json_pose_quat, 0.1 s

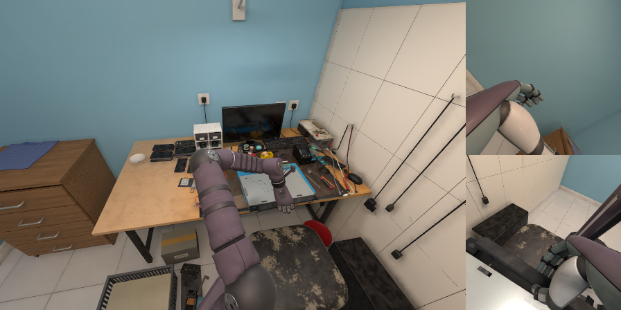R 129 -700 43, 1 -39 -92, -76 59 -26, 22, tips 15 25 139, 21 62 140, 4 61 139, -12 60 136, -27 61 121. L 580 326 296, 95 -30 4, -30 -95 5, 114, tips 15 24 137, 21 -109 141, 4 -109 140, -13 -110 136, -28 -111 118. Camera 22 -72 805, 46 -64 -62, -82 -58 0
{"right": {"position": [0.129, -0.700, 0.043], "rotation": [0.077, 0.412, -0.889, 0.182], "gripper": 0.022, "thumb": [0.015, 0.025, 0.139], "index": [0.021, 0.062, 0.140], "middle": [0.004, 0.061, 0.139], "ring": [-0.012, 0.060, 0.136], "little": [-0.027, 0.061, 0.121]}, "left": {"position": [0.580, 0.326, 0.296], "rotation": [0.127, 0.685, -0.089, 0.712], "gripper": 0.114, "thumb": [0.015, 0.024, 0.137], "index": [0.021, -0.109, 0.141], "middle": [0.004, -0.109, 0.140], "ring": [-0.013, -0.110, 0.136], "little": [-0.028, -0.111, 0.118]}}

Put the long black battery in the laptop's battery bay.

{"right": {"position": [0.131, -0.698, 0.040], "rotation": [0.067, 0.412, -0.891, 0.177], "gripper": 0.007, "thumb": [0.015, 0.059, 0.126], "index": [0.020, 0.042, 0.132], "middle": [0.004, 0.049, 0.134], "ring": [-0.011, 0.056, 0.134]}, "left": {"position": [0.579, 0.326, 0.296]}}
